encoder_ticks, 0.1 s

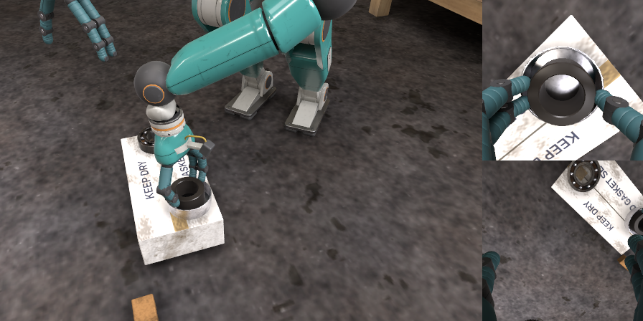R joints 84 73 -42 119 73 -93 -28, 523 -232 385, 0 0 -100, 0 100 0, 126, tips 0 -75 146, 12 74 147, -12 74 147. L joints 101 21 -81 55 -118 71 63, 564 11 144, -4 10 -99, 100 -1 -4, 64, tips 0 41 145, 12 -40 147, -12 -40 147. Torso joints 30. Camera 1011 353 687, -68 -33 -65, -44 90 0
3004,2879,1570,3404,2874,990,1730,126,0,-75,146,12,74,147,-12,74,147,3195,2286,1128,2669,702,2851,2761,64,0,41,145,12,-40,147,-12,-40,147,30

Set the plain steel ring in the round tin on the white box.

3004,2879,1570,3404,2874,990,1730,126,0,-75,146,12,74,147,-12,74,147,3196,2285,1130,2666,705,2853,2757,68,0,43,145,12,-42,147,-12,-43,147,30
